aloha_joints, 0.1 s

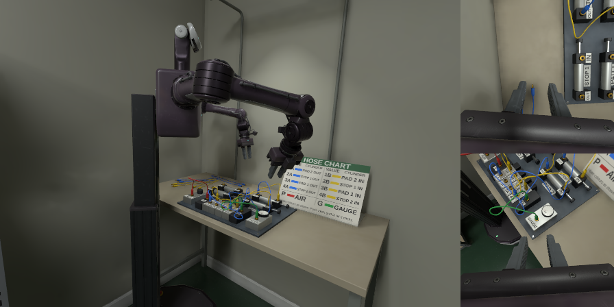R joints 94 83 -102 103 -73 33 14, 394 -318 1126, -8 57 -82, 99 14 0, 30. L joints 73 74 -83 100 -69 2 -123, 473 341 1068, 14 -22 -97, -85 -53 0, 34. Torso joints 914. Base. Camera 56 -1108 1339, 20 97 -16, 98 -20 4
[1.281, 1.287, -1.455, 1.744, -1.202, 0.031, -2.145, 0.31, 1.633, 1.447, -1.781, 1.795, -1.278, 0.571, 0.246, 0.27, 0.914, 0.000, 0.000, 0.000]

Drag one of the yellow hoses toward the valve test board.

[1.281, 1.285, -1.455, 1.742, -1.202, 0.032, -2.147, 0.31, 1.633, 1.443, -1.781, 1.792, -1.279, 0.571, 0.247, 0.27, 0.914, 0.009, -0.012, 0.086]
